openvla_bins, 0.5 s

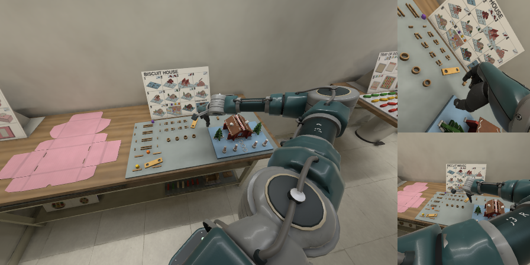R 32 -65 741, 8 56 82, -48 -70 53, 32, tips 15 14 125, 15 79 126, 7 43 74, -10 40 66, -21 39 60. Base. Head -43 49. Camera 629, 0 -66 -75

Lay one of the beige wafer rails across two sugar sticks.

107 111 156 128 88 71 87 128 128 128 128 128 128 128 128 128 128 128 128 128 128 128 128 128 128 128 128
